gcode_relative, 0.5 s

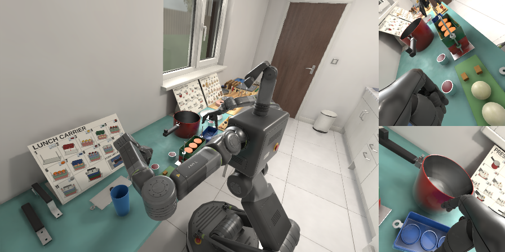R 397 -164 135, -2 11 -99, 99 17 -1, 96, tips 16 -12 123, 24 104 125, 6 106 125, -10 40 66, -21 39 59. L 338 405 123, 0 0 -100, -34 94 0, 0, tips 21 -44 80, 18 -48 125, 6 -44 75, -10 -40 66, -22 -39 60. Base. Camera -247 738 764, 59 -63 -51, -69 -72 9

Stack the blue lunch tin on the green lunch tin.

T1 G91 G1 X10.7 Y-19.8 Z-43.6 A4.8 B0.7 C6.5 S96.0
